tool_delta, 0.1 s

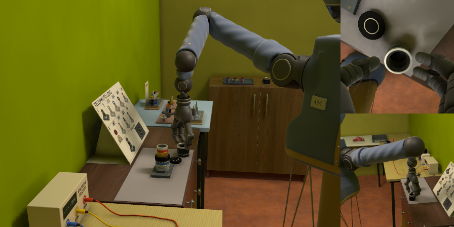R 51 613 1584, 0 100 0, -34 0 94, 61, tips 0 -43 169, 15 41 170, -15 41 170. Base. Camera 670, 0 29 96, 100 1 0

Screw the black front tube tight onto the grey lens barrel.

R500500514500500500496t500502499i500498498m500498498 B500500500
